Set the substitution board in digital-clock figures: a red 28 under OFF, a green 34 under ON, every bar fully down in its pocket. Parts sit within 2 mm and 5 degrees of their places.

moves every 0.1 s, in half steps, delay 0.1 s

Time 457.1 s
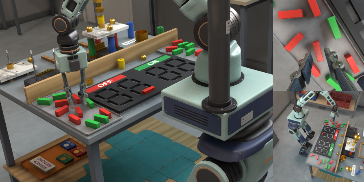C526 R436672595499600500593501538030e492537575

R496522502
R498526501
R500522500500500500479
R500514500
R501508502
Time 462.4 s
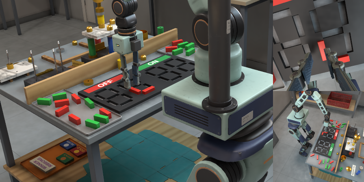C526 R481669623499600500573500568030e520528591

R425492437
R423498434500502500500
R423500434
R423500434
R421502435
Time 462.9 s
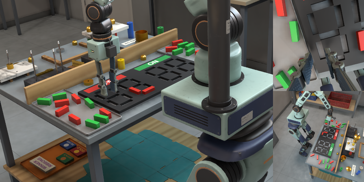C526 R461668606500600500574500567030e509528582

R424502436e460516480
R425502437
R429504440
R437506447
R452510459
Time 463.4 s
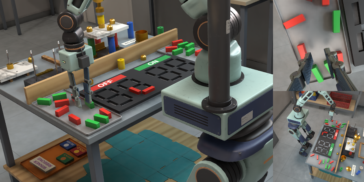C526 R440668589500600500574500567030e498532575

R467514470498502501500
R480516483
R492512493
hold
hold
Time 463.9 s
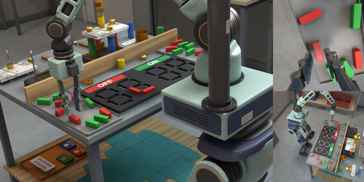C526 R434672583500600500575500567030e491536572

hold
R498512501500498500500
R498524501
R500528500
R500522500500500500479
R500514500
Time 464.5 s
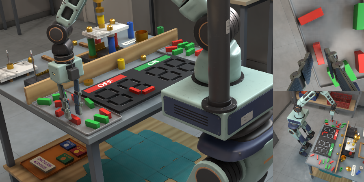C526 R434676583500600499574500567030e489539573

hold
hold
R500502500
hold
R500502500500500500493
hold
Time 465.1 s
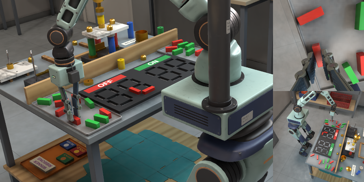C526 R434678583500600499574501567015e488540573

hold
R500478500
R503456505
R515444524
R529450548
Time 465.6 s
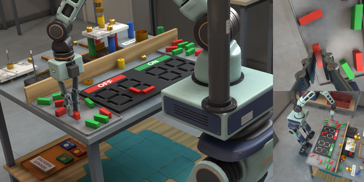C526 R434672584500600500574501567015e491537573

R545466574500500500500
R556486588
R558498596
R559500598
R557502594
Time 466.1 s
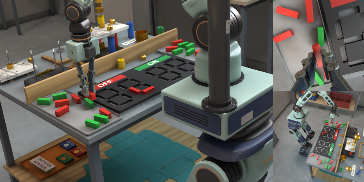C526 R448666606499600499574501567015e502532580

R557502594502498499500
R554504587
R547506575
R535512559
R524518542
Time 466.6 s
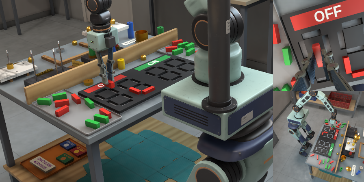C526 R462667629500600500573500568015e510533592

R513520520
R504514507
R500506500
hold
hold
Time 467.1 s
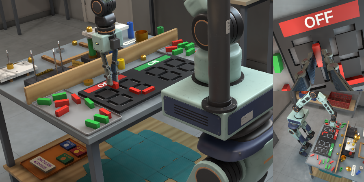C526 R465670633500600500573500568015e510535595

R500500500
hold
R500506500
R500510500
R500512500
R500510500
R500510500
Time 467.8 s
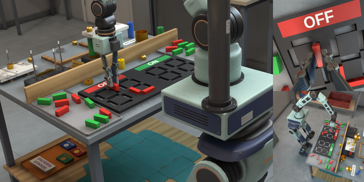C526 R465672633500600500573500568015e510536596

R500510500
R500510500
R500510500
R500510500
R500510500
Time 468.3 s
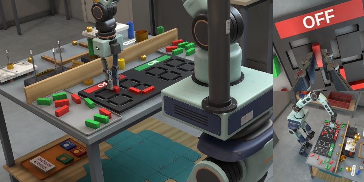C526 R465675633500600500573500568015e508538597

R500508500
R500504500500498500515
R500502500
R500502500500500500500
hold
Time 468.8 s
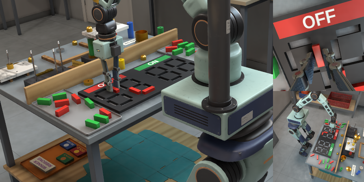C526 R465677633500600500573500569028e508539598

hold
hold
R498478501
R492458497500502500500
R465456489500508500500
R433468478500512500492
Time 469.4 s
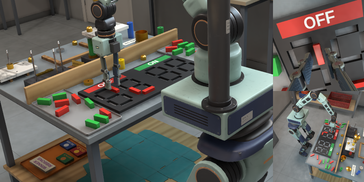C526 R464674633500600500573500568030e509537596

R409484472500516500500
R403496469500516500500e451528487
R408502471500514500500
R417506473500514500500
R433512478500512500500
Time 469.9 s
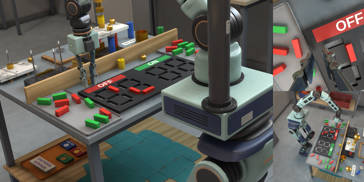C526 R442668626500600500582500558022e498541591

R452516486501508502500
R474514493501504502500
R489510497
R497506499
hold
